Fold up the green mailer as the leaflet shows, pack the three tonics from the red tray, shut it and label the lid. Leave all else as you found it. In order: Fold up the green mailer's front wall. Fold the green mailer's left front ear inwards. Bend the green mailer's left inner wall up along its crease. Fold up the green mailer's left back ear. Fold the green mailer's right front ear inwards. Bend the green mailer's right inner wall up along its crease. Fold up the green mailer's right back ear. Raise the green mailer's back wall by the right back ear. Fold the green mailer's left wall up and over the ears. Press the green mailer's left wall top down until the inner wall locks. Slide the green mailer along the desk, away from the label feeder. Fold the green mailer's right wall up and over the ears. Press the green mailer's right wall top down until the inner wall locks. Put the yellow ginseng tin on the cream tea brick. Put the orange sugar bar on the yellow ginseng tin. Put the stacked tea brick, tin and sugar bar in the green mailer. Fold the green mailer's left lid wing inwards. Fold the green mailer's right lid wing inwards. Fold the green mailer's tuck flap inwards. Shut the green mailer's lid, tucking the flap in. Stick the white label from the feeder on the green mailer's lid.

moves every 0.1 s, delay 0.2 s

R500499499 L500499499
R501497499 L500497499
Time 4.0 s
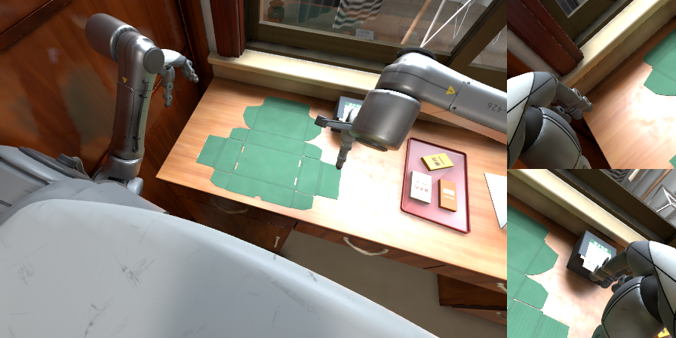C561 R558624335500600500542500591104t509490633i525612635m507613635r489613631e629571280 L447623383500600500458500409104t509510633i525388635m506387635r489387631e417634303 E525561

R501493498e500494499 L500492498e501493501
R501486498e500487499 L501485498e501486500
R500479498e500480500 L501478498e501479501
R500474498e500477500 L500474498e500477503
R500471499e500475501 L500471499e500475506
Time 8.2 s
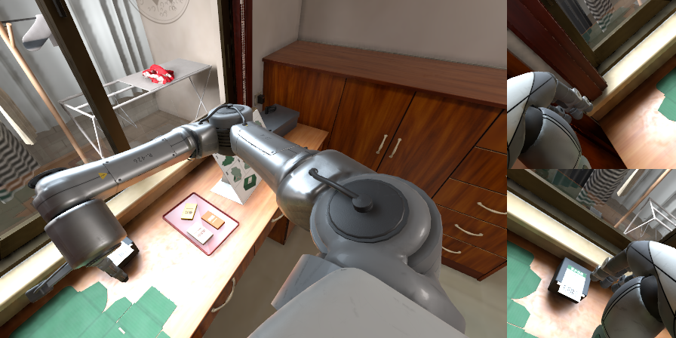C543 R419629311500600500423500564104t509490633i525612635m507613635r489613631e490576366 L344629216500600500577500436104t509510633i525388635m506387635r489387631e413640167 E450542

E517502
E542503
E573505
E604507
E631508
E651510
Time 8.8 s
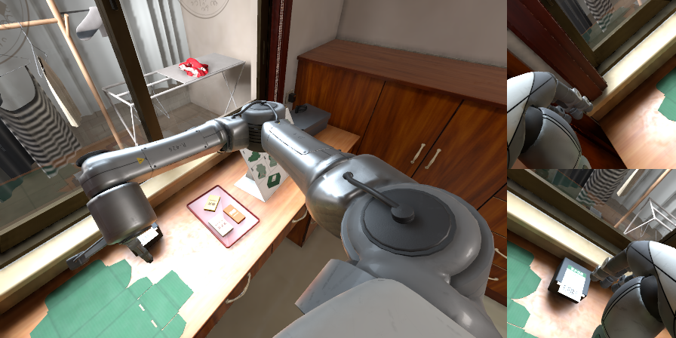C544 R441629329500600500441500581104t509490633i525612635m507613635r489613631e523576365 L345628255500600500559500419104t509510633i525388635m506387635r489387631e400640190 E464543

E664510
E667511
E662510
E648510
E627508
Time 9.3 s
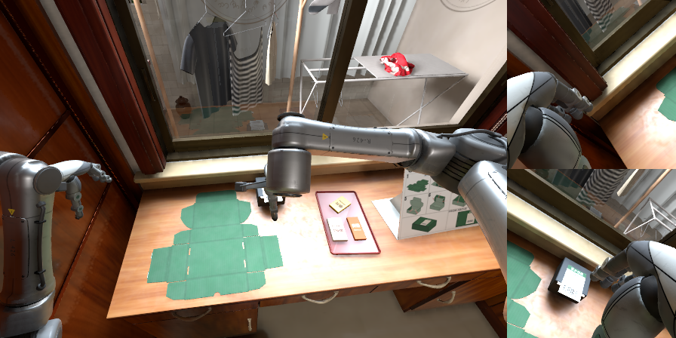C547 R533628343500600500520500598104t509490633i525612635m507613635r489613631e614575306 L414627363500600500480500402104t509510633i525388635m506387635r489387631e403639279 E512546

E599507
E566504
hold
hold
R500499498
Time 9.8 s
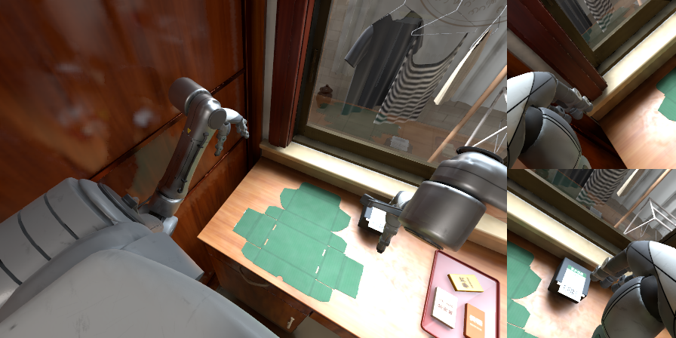C549 R583627314500600500565500576104t509490633i525612635m507613635r489613631e636574242 L489627390500600500435500424104t509510633i525388635m506387635r489387631e439638321 E541548

hold
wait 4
R497502499501501503500
R491505499502502507500e500505497
R485509498503504512500e500508495
R479512498504506517500e500511493
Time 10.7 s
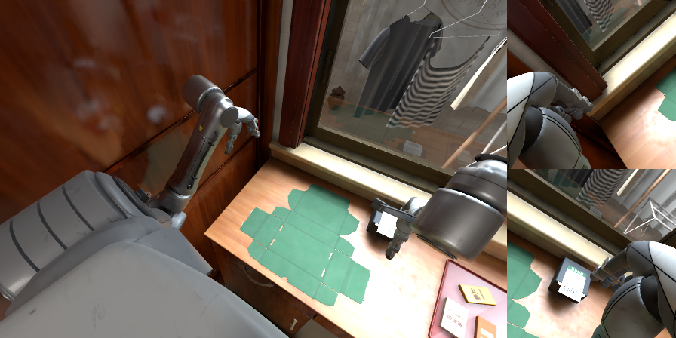C549 R582629313496600501567502574104t509490633i525612635m507613635r489613631e637576239 L491627390500600500434500425104t509510633i525388635m506387635r489387631e440638322 E542548

R472514498504509523500e501516490
R467515498504512529500e501518487
R462513497504515535500e500520484
R458510497503519540500e499524481
R455505496501523545500e498527479
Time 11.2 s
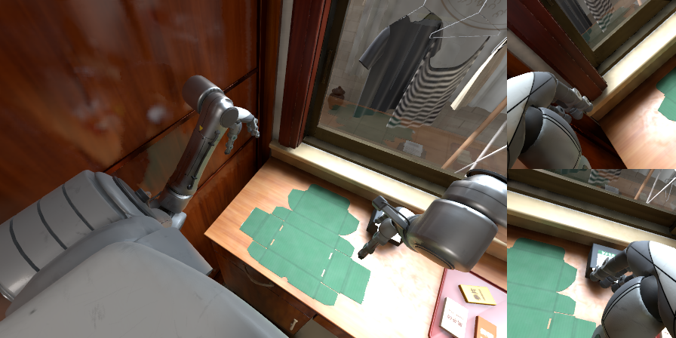C549 R568635313460591510573525564104t509490633i525612635m507613635r489613631e636583235 L491627390500600500434500425104t509510633i525388635m506387635r489387631e440638322 E542548

R456499497499526549500e497529476
R459493498496530554500e495530473
R466487501492533558500e494531471
R474481503488535563500e492531470
R482475507484536567500e490531471
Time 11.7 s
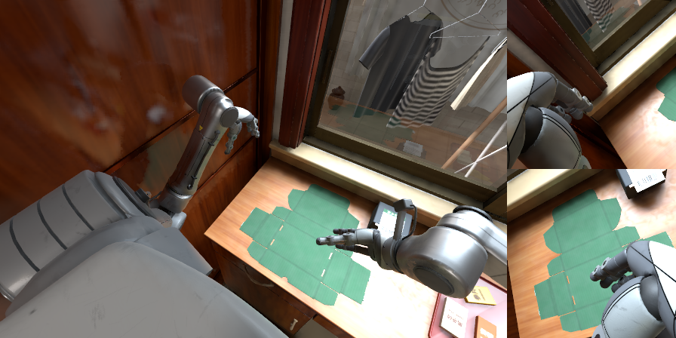C549 R544633314415535540548582531104t509490633i525612635m506613635r489613631e634598223 L491627390500600500434500425104t509510633i525388635m506387635r489387631e440638322 E542548

R490466512482534571500e487530476
R498459519481532575500e484529484
R509456527480530577500e482527494
R521461533479528577500e480526501
R534475536479528576500
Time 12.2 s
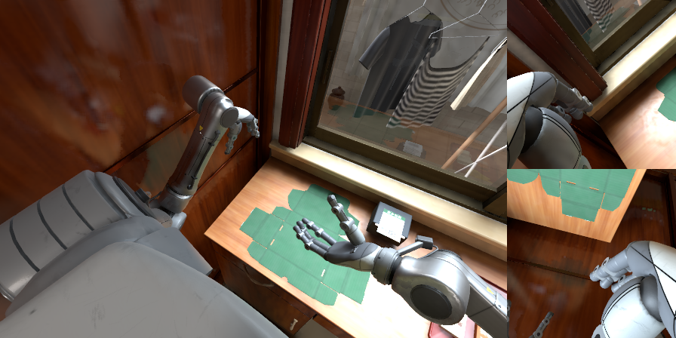C549 R539614323460468586440580501104t509490633i525612635m506613635r489613631e627613215 L491627390500600500434500425104t509510633i525388635m506387635r489387631e440638323 E542548

R544494535478530575500e474529503
R549514529477531572500e473528503
R549533521478532568500e474526503
R545550513478533563500e474524503
R537562505478533558500e475521504
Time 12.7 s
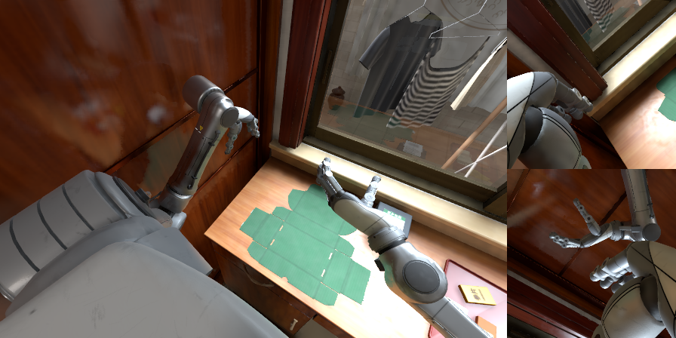C549 R563612342535511593412469537104t509490633i525612635m506613635r489613631e617624216 L491627390500600500434500425104t509510633i525388635m506387635r489387631e440638322 E542548

R527569496478532552500e476518504
R518570487478532545500e478516504
R509567480478530538500e480514505
R502561476479528532500e482512505
R497554474481525526500e484510505
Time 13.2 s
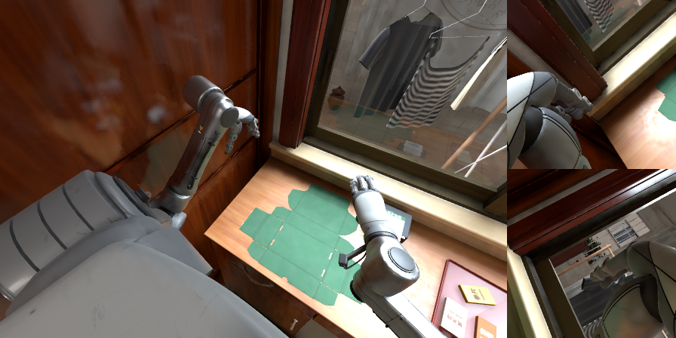C549 R579648340534579551497447585104t509490633i525612635m506613635r489613631e606633217 L491627390500600500434500425104t509510633i525388635m506387635r489387631e440638322 E542548

R494544474483522521500e487507505
R493535476485518516500e489506504
R493527480488514512500e491504504
R494518485491510508500e494503504
R496510490495505504500e497501503
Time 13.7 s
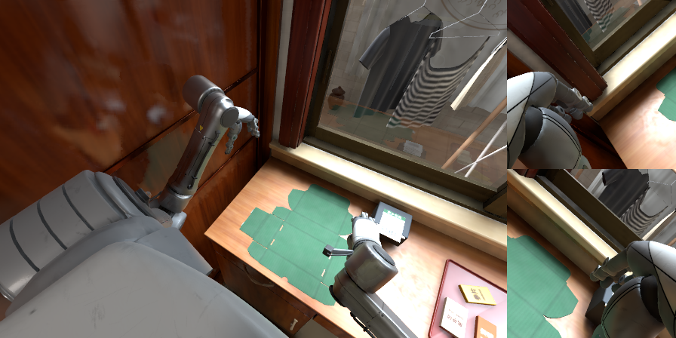C549 R576674326509599514547483587104t509490633i525612635m506613635r489613631e599637218 L492627390500600500434500425104t509510633i525388635m506387635r489387631e440638323 E542548

R498503495498502501500
hold
hold
R500499499
hold
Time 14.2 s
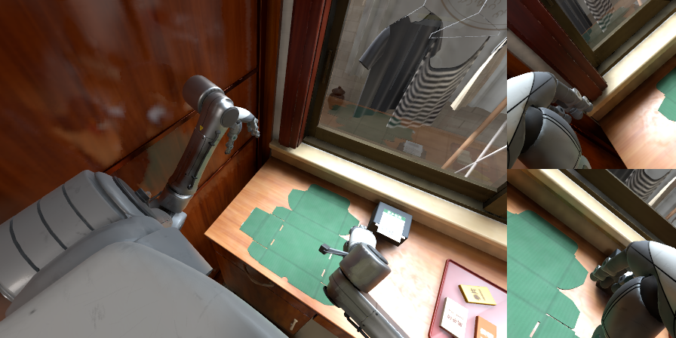C549 R574678323505600508554491584104t509490633i525612635m506613635r489613631e598638219 L492627390500600500434500425104t509510633i525388635m506387635r489387631e441638323 E542548

hold
R500499498
R500498497
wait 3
B500498500
B500489501
B501476502
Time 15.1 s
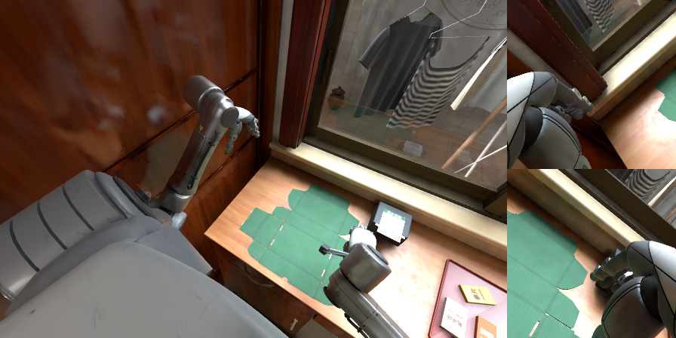C549 R574677323505600508554491584104t509490633i525612635m506613635r489613631e598638218 L492627390500600500434500425104t509510633i525388635m506387635r489387631e441638322 E542548

B502463504
R504499495500500501500 B502453505
R503500497 B502444505
B502437506
B503434506
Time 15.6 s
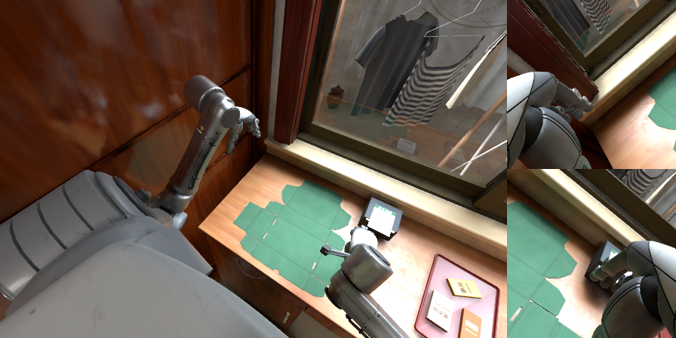C549 R575677322505600507554492584104t509490633i525612635m506613635r489613631e599638218 L492627389500600500434500425104t509510633i525388635m506387635r489387631e441638322 E542548

B503435506
B502439506
B502445505
B502454504
B501465503
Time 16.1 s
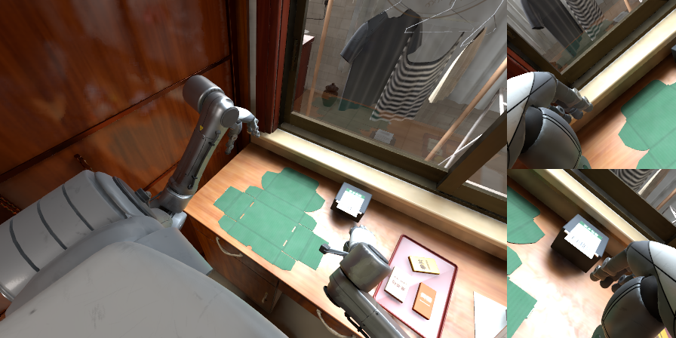C549 R574678323504600507554492584104t509490633i525612635m506613635r489613631e597638219 L491627390500600500434500425104t509510633i525388635m506387635r489387631e440638323 E542548

B500478502
B500491501
hold
hold
hold
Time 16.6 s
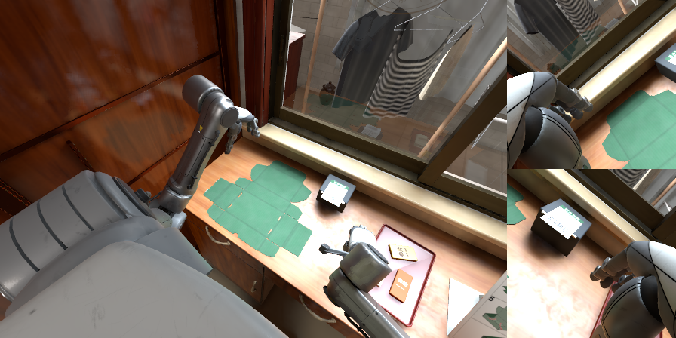C548 R574677323504600507554491584104t509490633i525612635m506613635r489613631e597638220 L491626390499600500434500425104t509510633i525388635m506387635r489387631e439638324 E542548

hold
hold
hold
hold
hold
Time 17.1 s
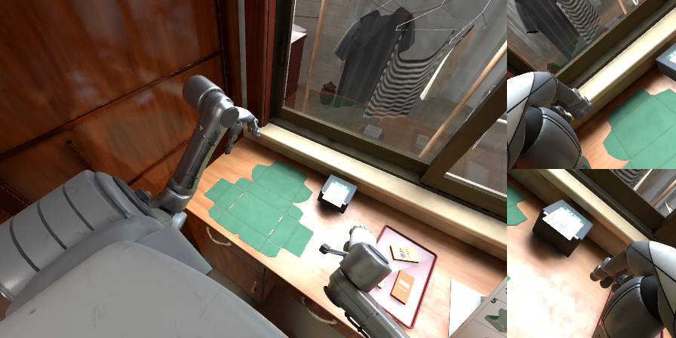C549 R574677323505600507554492584104t509490633i525612635m506613635r489613631e598638219 L492627390500600500434500425104t509510633i525388635m506387635r489387631e440638323 E542548

hold
hold
E493500
E473499
E444498
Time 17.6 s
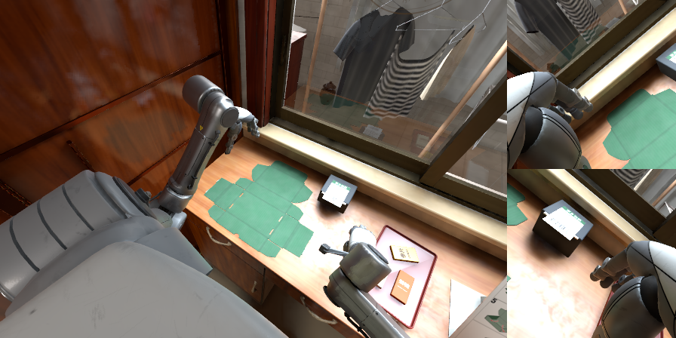C549 R574677323505600507554492584104t509490633i525612635m506613635r489613631e598638218 L492627390500600500434500425104t509510633i525388635m506387635r489387631e441638322 E542548

E411496
E381494
E358493
E343493
E338492
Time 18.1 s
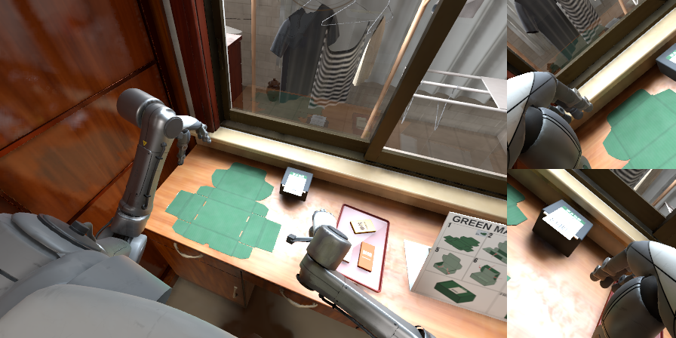C548 R535678343502600508518492598104t509490633i525612635m506613635r489613631e596638255 L433627375500600500467500406104t509510633i525388635m506387635r489387631e411639293 E520547

E342493
E355493
E378494
E407495
E442497
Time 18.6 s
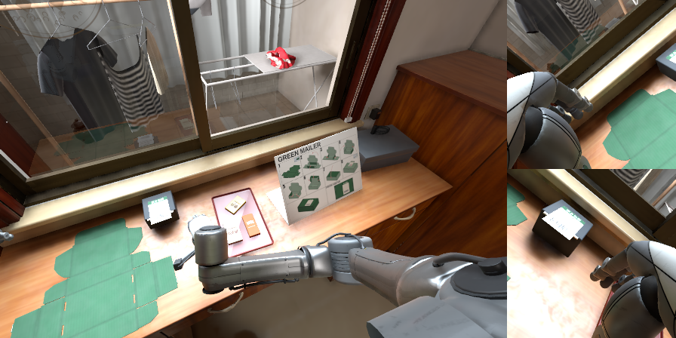C545 R443678332495600507441492580104t509490633i525612635m506613635r489613631e549639316 L351628279500600500546500411104t509510633i525388635m506387635r489387631e395639207 E473545

hold
hold
hold
hold
hold
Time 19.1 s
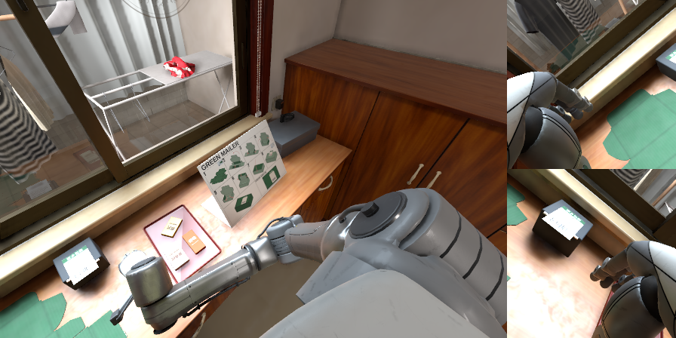C545 R419679313493600505422492562104t509490633i525612635m506613635r489613631e526639326 L344628238500600500567500426104t509510633i525388635m506387635r489387631e405640180 E458544

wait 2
B500500505
B502499517
B503498531
B504498544
B505498556
B506497566
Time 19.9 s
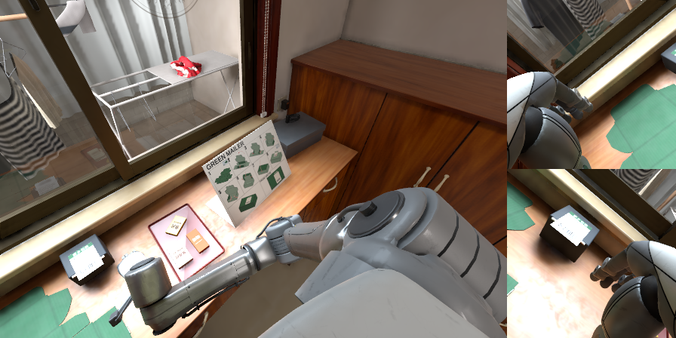C545 R419679313493600505422492562104t509490633i525612635m506613635r489613631e523639326 L344628238500600500567500426104t509510633i525388635m506387635r489387631e406640178 E458544

B507496573
B507496576
B507497577
B507497575
B507497570
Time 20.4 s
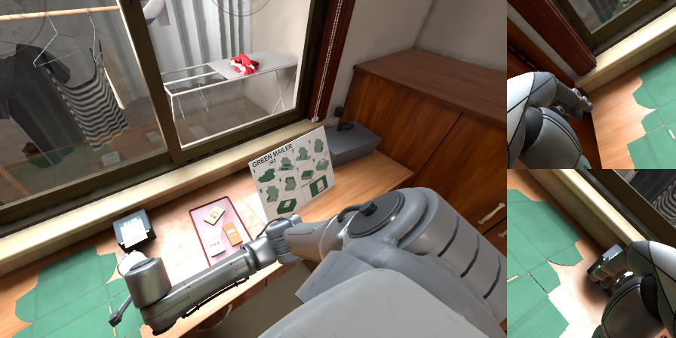C545 R419679313494600505422492562104t509490633i525612635m506613635r489613631e522639326 L344628238500600500567500426104t509510633i525388635m506387635r489387631e406640177 E458544

B506497562
B505498552
B504498539
B502499525
B501500511
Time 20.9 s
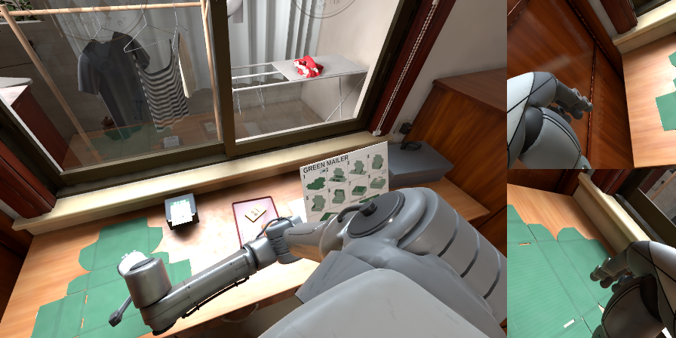C545 R419679313494600505422492562104t509490633i525612635m506613635r489613631e524639326 L344628238500600500567500426104t509510633i525388635m506387635r489387631e406640179 E458544

hold
hold
hold
E508503
E532510
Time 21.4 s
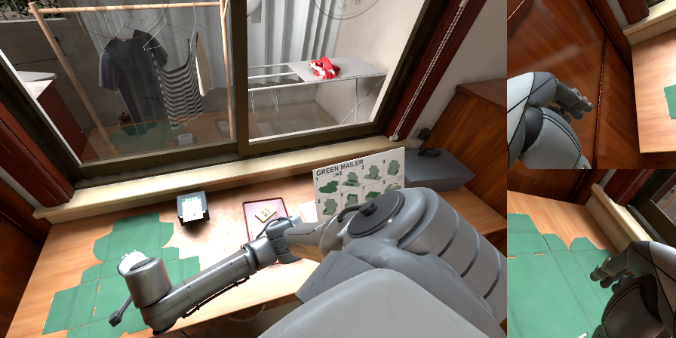C545 R419679313494600505422492562104t509490633i525612635m506613635r489613631e525639326 L344628238500600500567500426104t509510633i525388635m506387635r489387631e405640180 E458544

E565521
E599531
E620538
E626540
E612536
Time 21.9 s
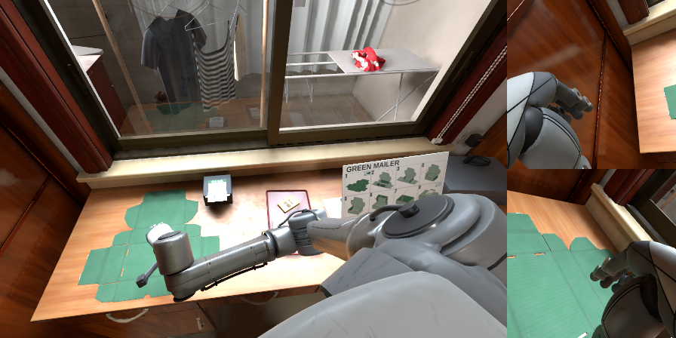C550 R444677333495600507442492581104t509490633i525612635m506613635r489613631e550637317 L351627281500600500545500411104t509510633i525388635m506387635r489387631e395638209 E474549

E583527
hold
hold
hold
hold
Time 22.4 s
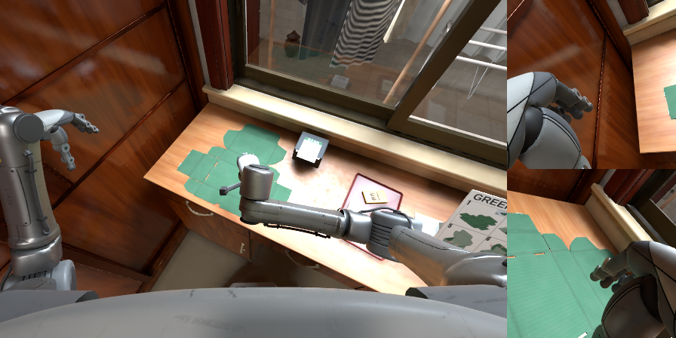C559 R498674350499600508486492599104t509490633i525612635m506613635r489613631e584635286 L392624347500600500498500400104t509510633i525388635m506387635r489387631e396635263 E502558

hold
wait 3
Li498500500m499513501r500507501
Li495500500m499546486r499535497
Li493500500m499558464r500565471
Li494500500m501548451r500559448
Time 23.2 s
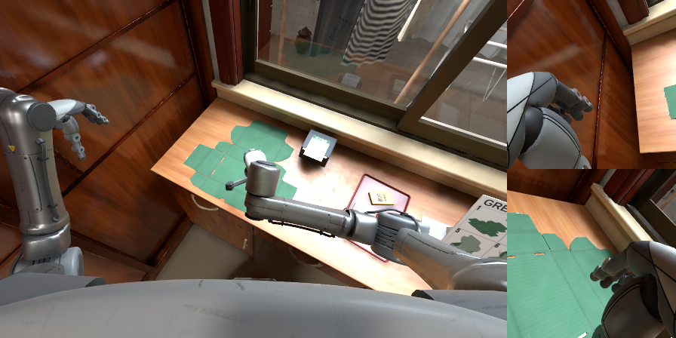C559 R499674350499600508487492599104t509490633i525612635m506613635r489613631e584635285 L393624348500600500497500400091t509510633i522388635m506418630r488409631e397635264 E502558

Li496500500m501522462r503532446
Lm501507483r501507467
Lm501502492
Lm500500495r500500496
hold
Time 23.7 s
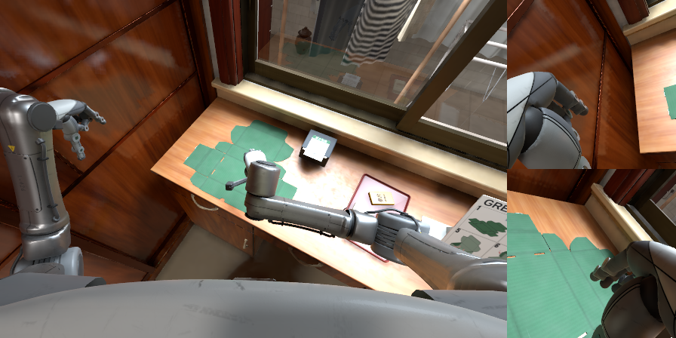C559 R499674350499600508487492599104t509490633i525612635m506613635r489613631e584635285 L393624348500600500497500400073t509510633i516389635m507453585r489456573e397635264 E502558

L504498503501500500500m500500498
L508497510503500501500e496497504
L513495519504499502500e492494505
L518495526506499503500e490491507
L525494532509500503500e489490509
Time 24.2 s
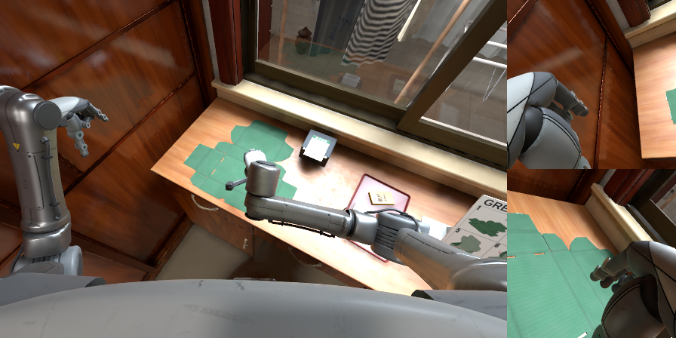C559 R499674350499600508487492599104t509490633i525612635m506613635r489613631e584635285 L395623353499600502498502400073t509510633i516390635m507453580r489456571e395634265 E502558

L531496536511501503500e487488510
L538497538512502503500e484486511
L544501537513504503500e483483511
L550506534514507503500e482482510
L554513527514509502500e481480509
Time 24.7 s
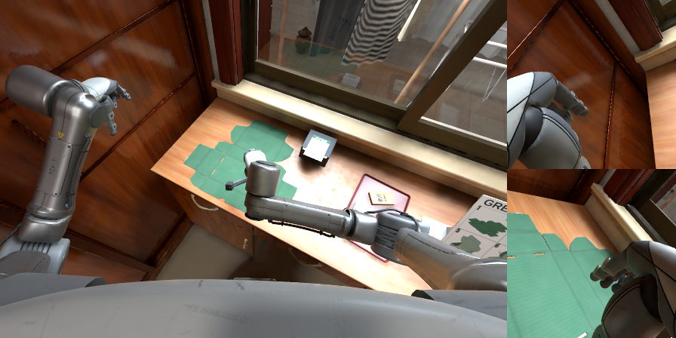C559 R499674350499600508487492599104t509490633i525612635m506613635r489613631e584635285 L411622372493598519495519402073t509510633i516390635m507453580r489456571e388627271 E502558

L556520519513512501500e480479508
L556529509511515500500e480478506
L554537497508517498500e480477505
L549544485504519497500e480476504
L541549474500520497500e480476503
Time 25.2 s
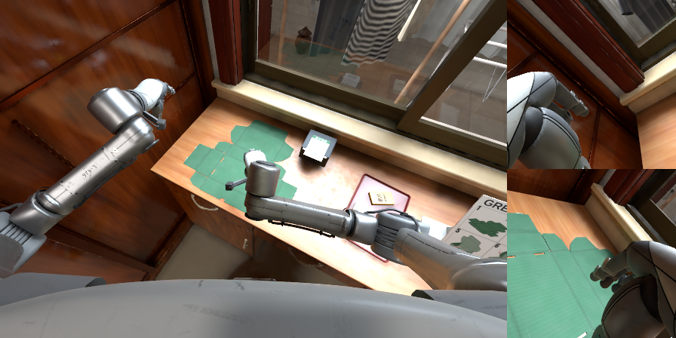C559 R499674350499600508487492599104t509490633i525612635m506613635r489613631e584635285 L439634382496592539474537411073t509510633i516390635m507453580r489456571e377616275 E502558

L532552465497519497500e481476502
L523552459494518497500e483476501
L514549455492517498500e485477501
L507544455491515498500e487480501
L502537458490512498500e489483501
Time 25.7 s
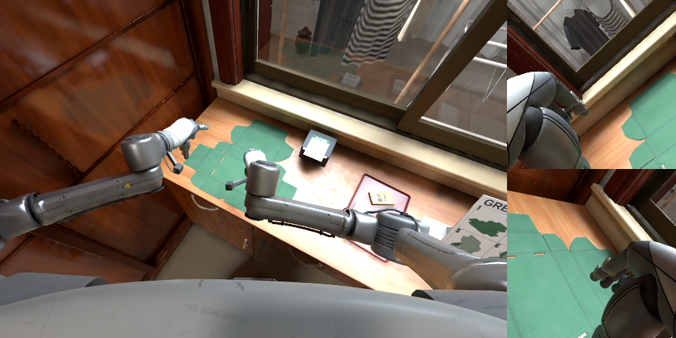C559 R499674350499600508487492599104t509490633i525612635m506613635r489613631e584635285 L455663363511594531446532422073t509510633i516390635m507453580r489456571e369604275 E502558

L498528465491509499500e492486501
L498519474493506499500e495489502
L499511485496504499500e497493503
L500504493498502500500
hold
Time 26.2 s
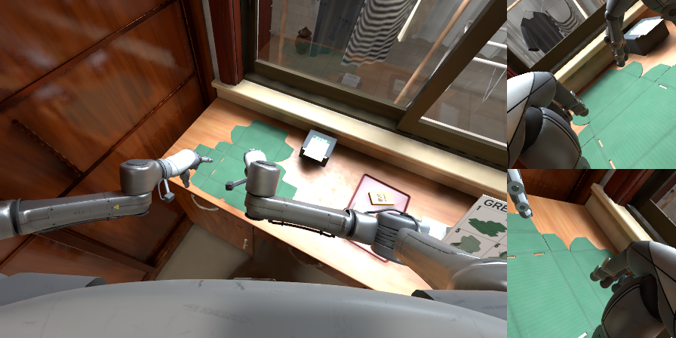C559 R499674350499600508487492599104t509490633i525612635m506613635r489613631e584635285 L454674349516597519438525426073t509510633i516390635m507453580r489456571e365599275 E502558

hold
hold
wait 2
L502498499
L502498498
hold
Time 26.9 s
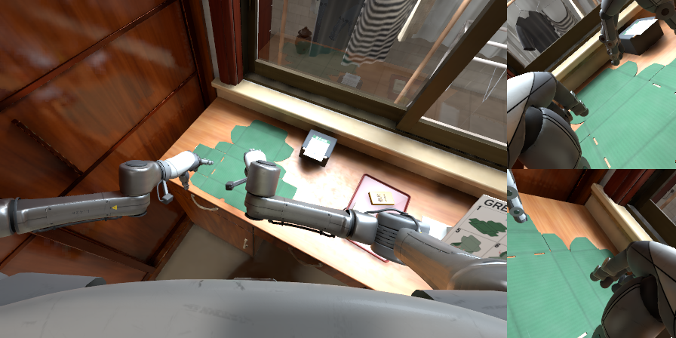C559 R499674350499600508487492599104t509490633i525612635m506613635r489613631e584635285 L454674349516597518437524426073t509510633i516390635m507453580r489456571e364598275 E502558

hold
R501500500 Lt500498501i500501500
R501504504500498500500t501503501i500496501m500496500r500496500 L505503498t501494501i500504501
R502508510499497500500t501507501i500493501m500493500r500493500 L509508496501499500500t502491501i500506501
R502511513499496500500t502510501i500490500m500490500r500490500 L511511495t502490500i500506499
R502511513499496500500t502511500i500490499m500489500r500489500 L512511494t501493500i500504499
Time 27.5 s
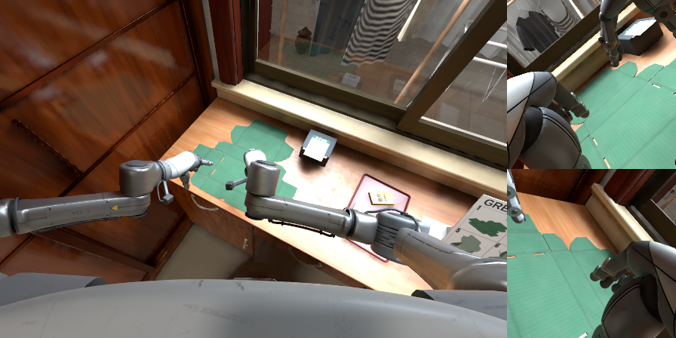C559 R499676351499600508485492599103t509491633i525610636m506611635r489611631e585634286 L455675348516597518437524426067t509507634i517395636m507453580r489456571e366600275 E502558

R502511512499496500500t502509499i500490499m500489500r500489500 L512510494501499499500i500503498
R502510512499495500500t501509500i500491500m500489500r500489500 L512511494t501498499i500504499
R502510512499495500500t501509500m500489500r500490500 L511511495t501494499i500507496
R503510513499496500500t501505500i500494500m500495500r500495500 L511511495500499500500t502491496i500510493
R503511513499496500500t501503500i500495500m500496500r500496500 L511511495t502490493i499510490
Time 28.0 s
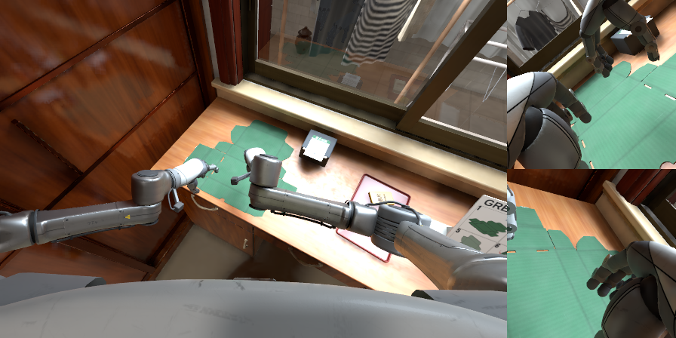C559 R500682358499600505478495597071t511507634i525594635m506594635r489594631e585632290 L461682346516597520439526425053t511498634i517404635m507453580r489456571e370609272 E502558

R502511513499496500500t500499500i500499500m500499500e499493510 L511511495501499500500t503490490i500510491
R502511512499496500500t500509500i500496500m500496500e498492510 L512510494t503490492i500504495
R502510512499496500500t500501500i500499500m500499500e498493509 L511510494501499499500t501496495i500504498
R502510513500496500500t500503500i500497500m500499500e497495509 L511510495t500499498
R502511513500496500500t500498500i500501500m500501500 L512511494501499500500t500500499i500502500
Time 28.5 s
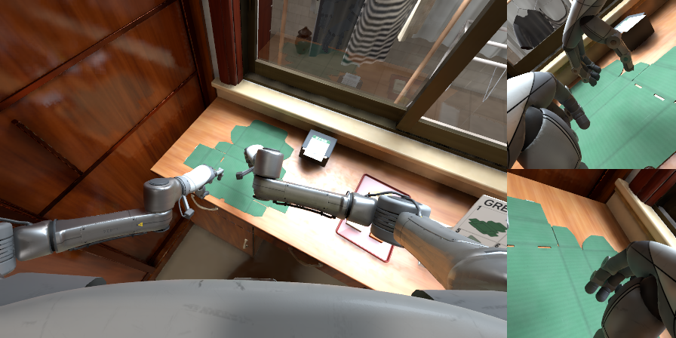C559 R500689365500600503471497596058t513514634i525588635m506588635r489589631e584629294 L466688344516596521440526424029t514481624i516418624m507453580r489456571e375616269 E502558

R502511513499496500500 L511511495501499500500
R502510513499496500500 L512511495t500497500
R502510512499496500500 L511511494500499500500t500497501i501504499m500500499r500500499
R502512511499496500500 L511510494501499500500t500499500i500500499m499500500r500501500
R502519509500497500500 L511510495i500501500m499500500
